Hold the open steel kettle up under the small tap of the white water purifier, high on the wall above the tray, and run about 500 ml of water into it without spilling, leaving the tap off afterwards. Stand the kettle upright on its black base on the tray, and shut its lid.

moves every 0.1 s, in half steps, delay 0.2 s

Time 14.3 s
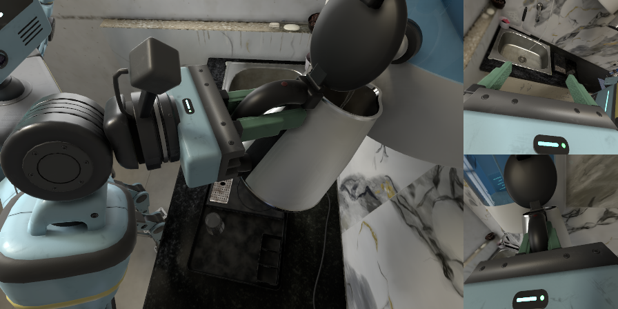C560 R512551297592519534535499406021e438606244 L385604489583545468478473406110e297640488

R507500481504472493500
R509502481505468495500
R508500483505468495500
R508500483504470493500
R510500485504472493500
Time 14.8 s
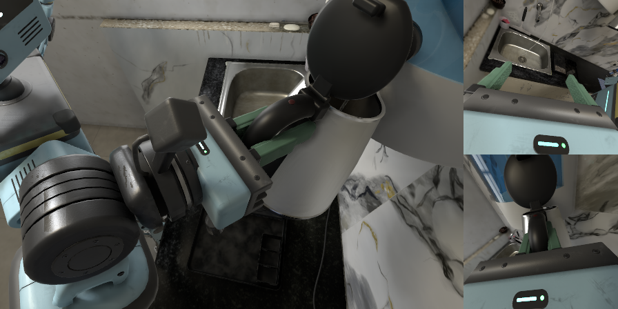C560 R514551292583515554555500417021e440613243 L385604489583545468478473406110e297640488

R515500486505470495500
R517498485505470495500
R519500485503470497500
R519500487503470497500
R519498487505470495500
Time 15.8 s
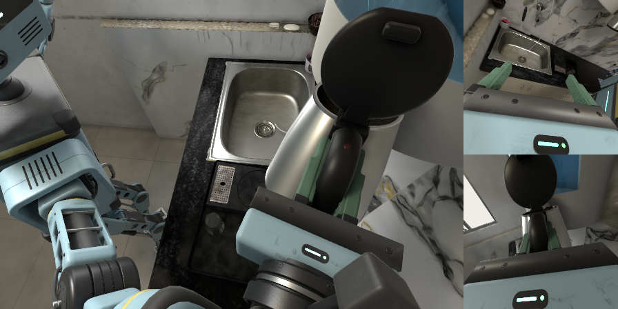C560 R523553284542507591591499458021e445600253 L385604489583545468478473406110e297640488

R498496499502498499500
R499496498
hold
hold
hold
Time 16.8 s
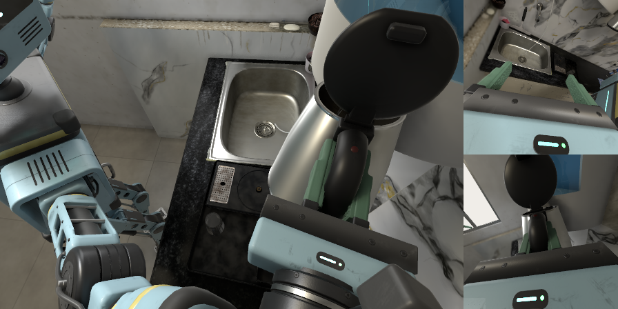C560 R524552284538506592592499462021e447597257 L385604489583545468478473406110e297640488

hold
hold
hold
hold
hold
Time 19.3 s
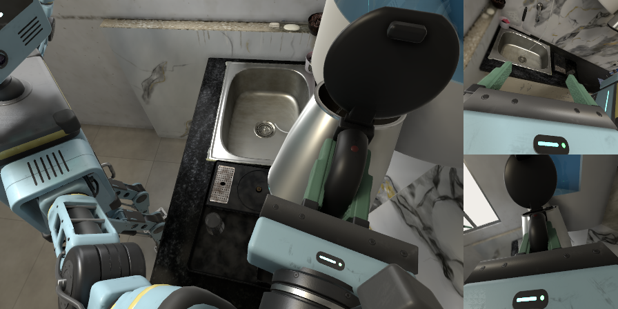C560 R524552284538506592592499462021e447597257 L385604489583545468478473406110e297640488

hold
hold
hold
hold
hold
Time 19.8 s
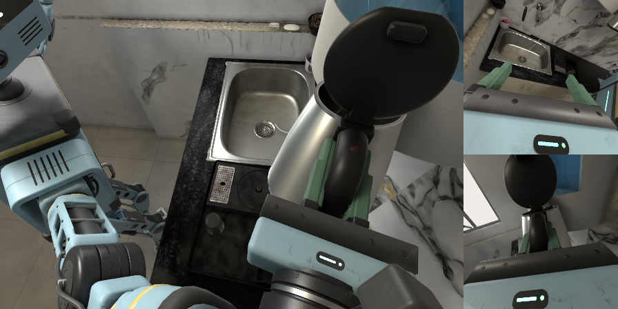C560 R524552284538506592592499462021e447597257 L385604489583545468478473406110e297640488

hold
hold
hold
R498496501504500499500
hold
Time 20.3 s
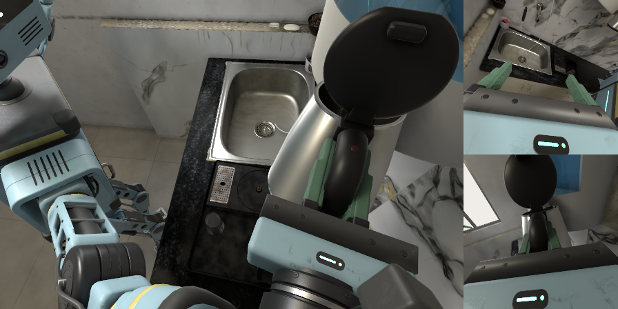C560 R524552284538506592592499462021e447597257 L385604489583545468478473406110e297640488

hold
hold
hold
hold
hold
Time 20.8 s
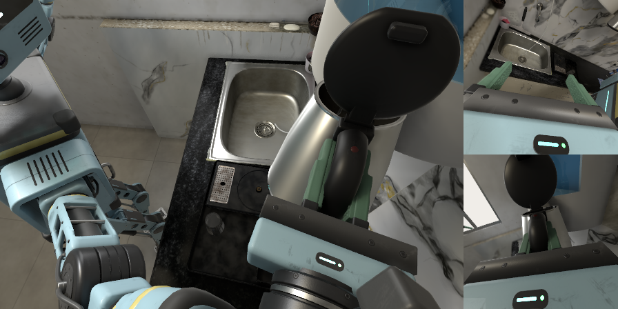C560 R524552284538505592592499462021e447597257 L385604489583545468478473406110e297640488

hold
hold
hold
hold
hold
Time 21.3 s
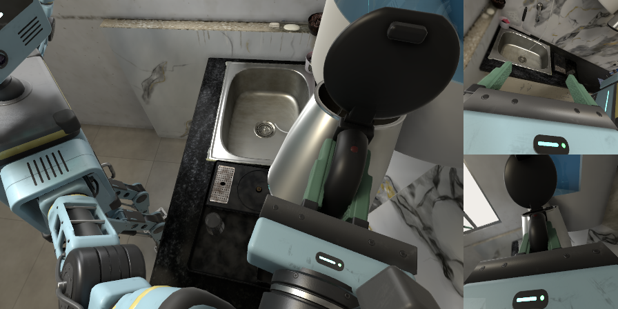C560 R524552284538505592592499462021e447597257 L385604489583545468478473406110e297640488

hold
hold
hold
hold
hold
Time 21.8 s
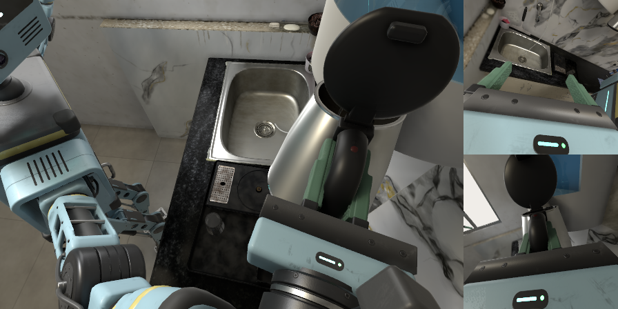C560 R524552284538505592592499462021e447597257 L385604489583545468478473406110e297640488

hold
hold
hold
hold
hold
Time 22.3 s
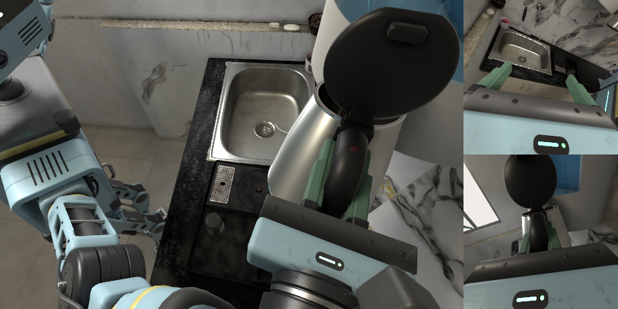C560 R524552284538505592592499462021e447597257 L385604489583545468478473406110e297640488

hold
hold
hold
hold
hold
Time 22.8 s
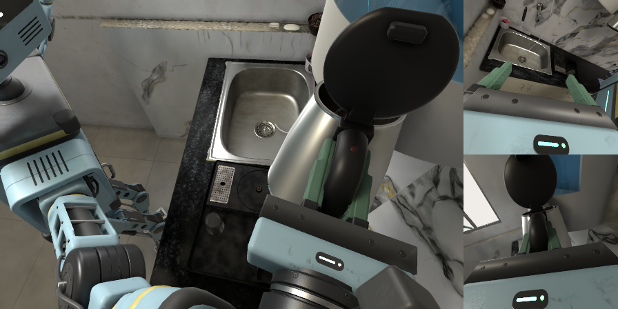C560 R524552284538505592592499462021e447597257 L385604489583545468478473406110e297640488

hold
hold
hold
hold
hold
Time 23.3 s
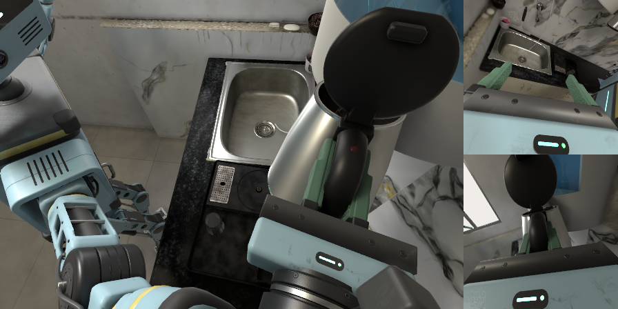C560 R524552284538506592592499462021e447597257 L385604489583545468478473406110e297640488

hold
hold
hold
hold
hold
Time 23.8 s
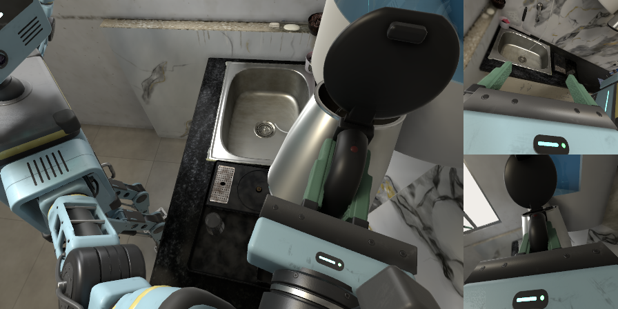C560 R524552284538506592592499462021e447597257 L385604489583545468478473406110e297640488

hold
hold
hold
hold
hold
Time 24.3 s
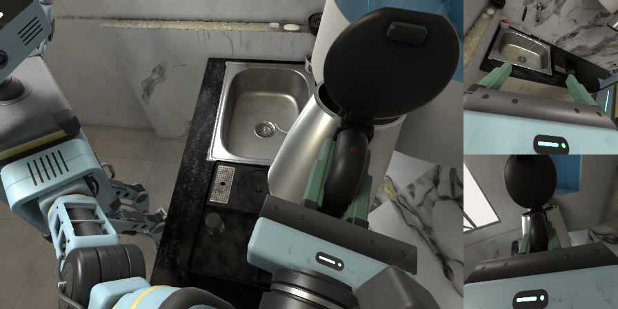C560 R524552284538506592592499462021e447597257 L385604489583545468478473406110e297640488

hold
hold
hold
hold
hold
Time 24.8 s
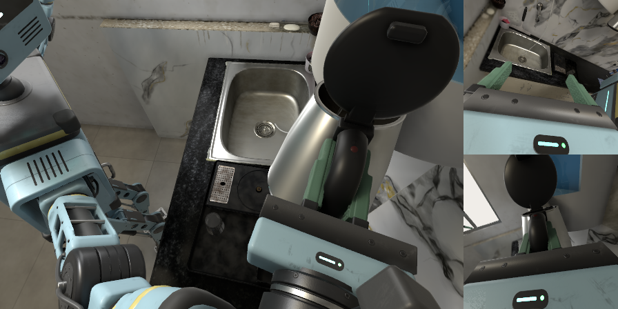C560 R524552284538506592592499462021e447597257 L385604489583545468478473406110e297640488

hold
hold
hold
hold
hold
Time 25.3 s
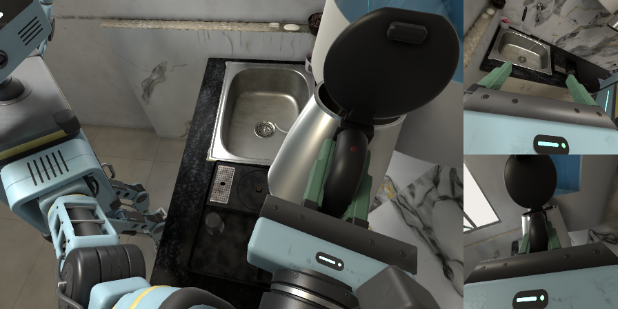C560 R524552284538506592592499462021e447597257 L385604489583545468478473406110e297640488

hold
hold
hold
hold
hold
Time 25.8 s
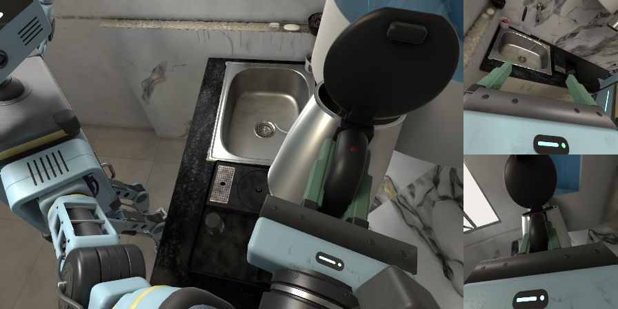C560 R524552284538506592592499462021e447597257 L385604489583545468478473406110e297640488

hold
hold
hold
hold
hold
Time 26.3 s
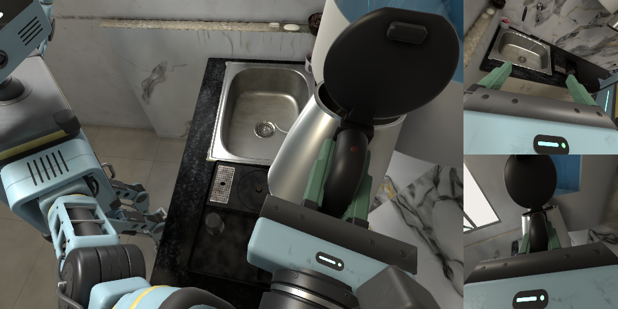C560 R524552284538506592592499462021e447597257 L385604489583545468478473406110e297640488

hold
hold
hold
hold
hold
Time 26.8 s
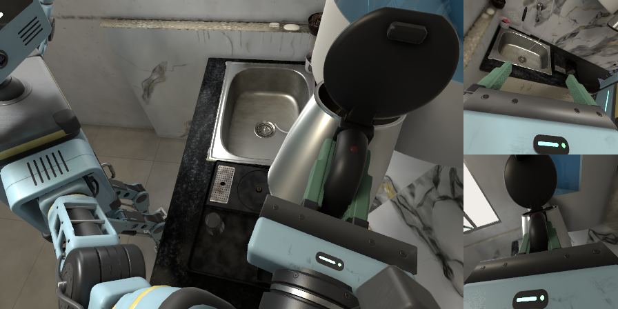C560 R524552284538506592592499462021e447597257 L385604489583545468478473406110e297640488

hold
hold
hold
hold
hold
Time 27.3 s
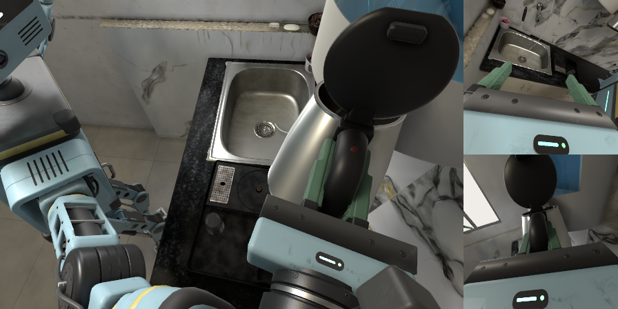C560 R524552284538506592592499462021e447597257 L385604489583545468478473406110e297640488

hold
hold
hold
hold
hold
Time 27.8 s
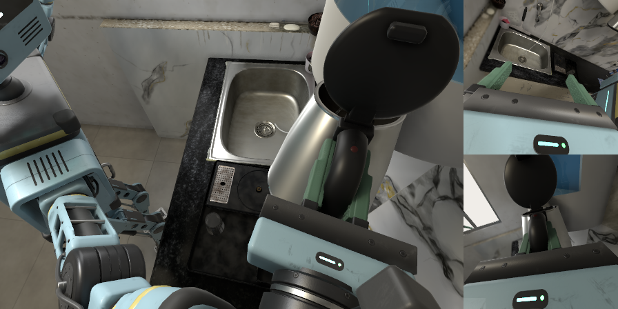C560 R524552284538506592592499462021e447597257 L385604489583545468478473406110e297640488

hold
hold
hold
hold
hold
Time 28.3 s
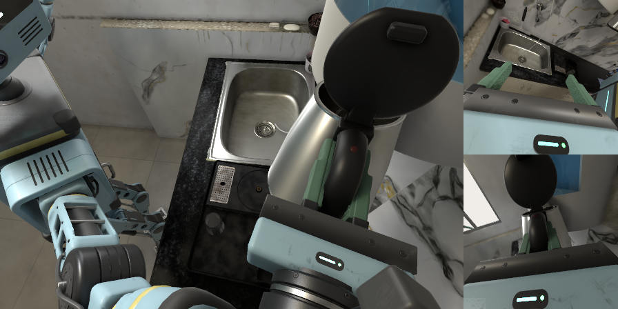C560 R524552284538506592592499462021e447597257 L385604489583545468478473406110e297640488

hold
hold
hold
hold
hold
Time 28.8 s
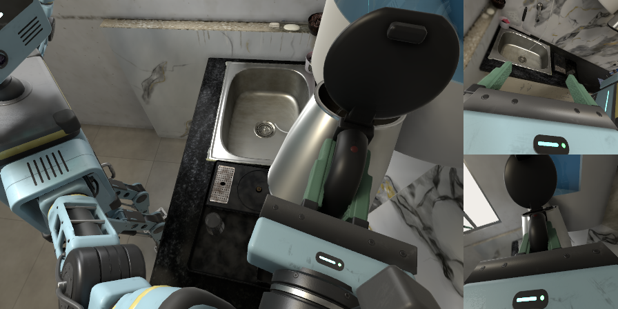C560 R524552284538506592592499462021e447597257 L385604489583545468478473406110e297640488

hold
hold
hold
hold
hold
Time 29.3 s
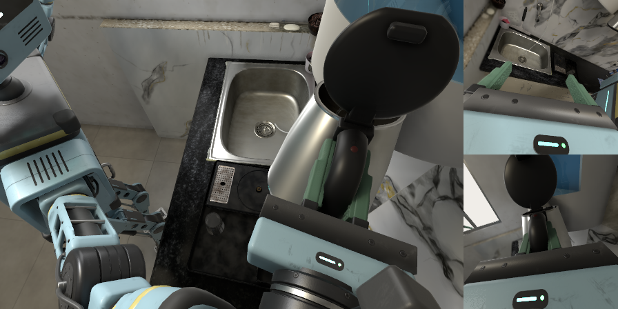C560 R524552284538506592592499462021e447597257 L385604489583545468478473406110e297640488

hold
hold
hold
hold
hold
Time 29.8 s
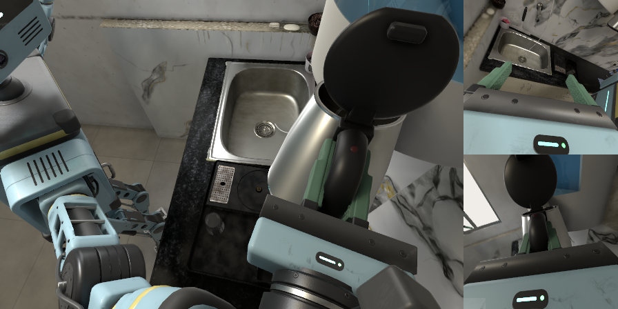C560 R524552284538506592592499462021e447597257 L385604489583545468478473406110e297640488

hold
hold
hold
hold
hold
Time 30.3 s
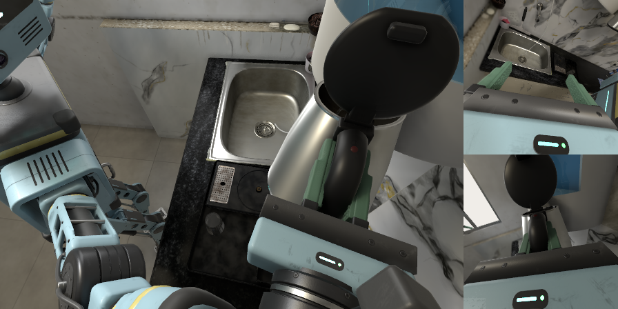C560 R524552284538506592592499462021e447597257 L385604489583545468478473406110e297640488

hold
hold
hold
hold
hold
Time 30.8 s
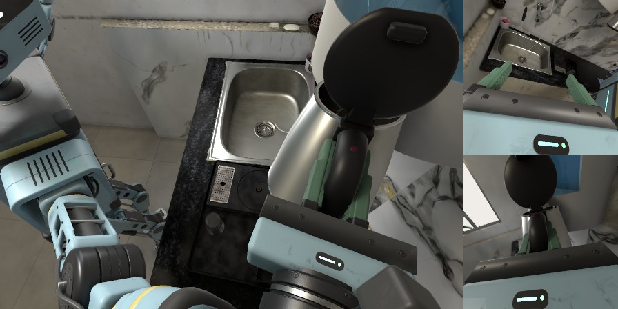C560 R524552284538506592592499462021e447597257 L385604489583545468478473406110e297640488

hold
hold
hold
hold
hold
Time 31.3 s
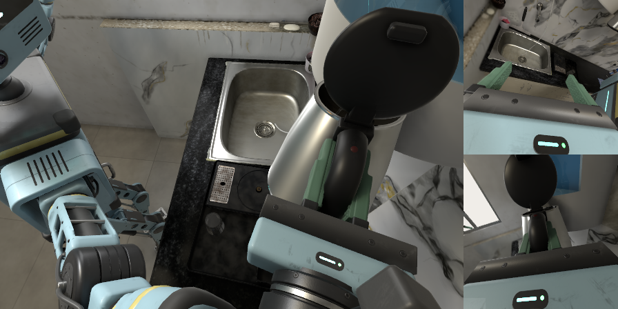C560 R524552284538506592592499462021e447597257 L385604489583545468478473406110e297640488

hold
hold
hold
hold
hold
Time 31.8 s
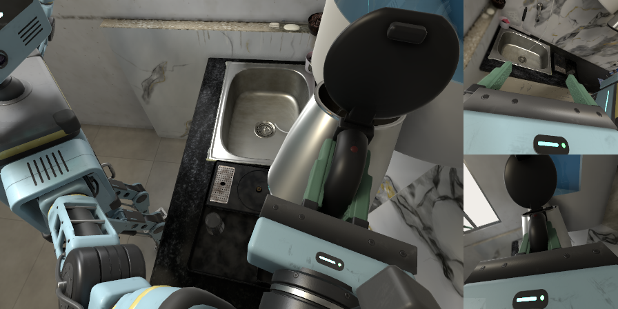C560 R524552284538506592592499462021e447597257 L385604489583545468478473406110e297640488

hold
hold
hold
hold
hold
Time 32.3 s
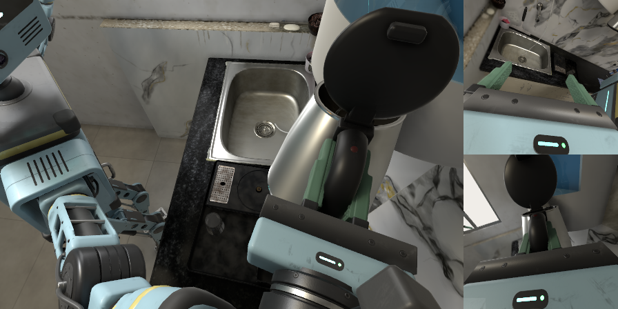C560 R524552284538506592592499462021e447597257 L385604489583545468478473406110e297640488

hold
hold
hold
hold
hold
